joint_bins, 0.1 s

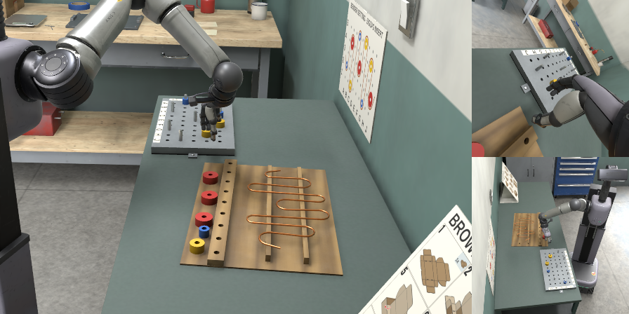R joints 127 4 -60 113 -93 80 34, 369 -374 91, 0 0 -100, 79 61 0, 53, tips 13 7 105, 20 72 105, 5 72 106, -8 34 55. Torso joints 774. Base. Camera -938 -889 689, 86 29 -43, 34 -94 4

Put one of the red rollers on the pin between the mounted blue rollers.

128 137 122 129 123 131 117 169 128 128 128 128 128 128 128 128 128 128 128 128 128 128 128 128
